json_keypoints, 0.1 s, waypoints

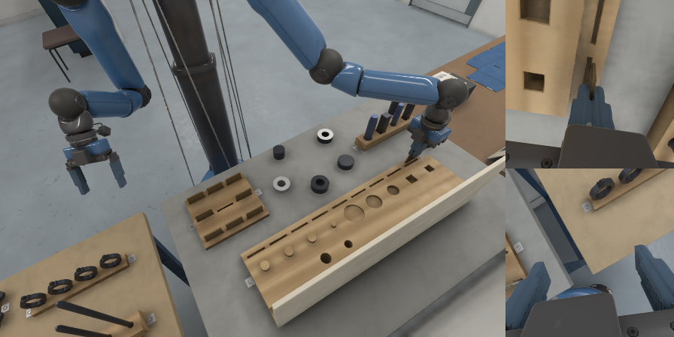R 416 -260 205, 50 0 -87, 0 -100 0, 94. L 401 673 69, 0 -1 -100, -94 -35 1, 3. Base. Camera 886 148 760, -62 0 -79, 15 98 -11
{"right": {"points": [355.7, -260.2, 309.1, 415.7, -203.2, 205.1, 415.6, -317.2, 205.1]}, "left": {"points": [401.9, 673.6, 188.8, 390.6, 668.9, 68.8, 412.2, 676.9, 68.7]}, "base": [0.0, 0.0, 0.000]}

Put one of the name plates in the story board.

{"right": {"points": [355.8, -261.1, 308.6, 415.5, -204.3, 204.4, 415.3, -318.3, 204.5]}, "left": {"points": [402.8, 672.0, 189.4, 393.1, 668.3, 69.5, 411.8, 675.3, 69.4]}, "base": [0.4, -0.5, 0.000]}
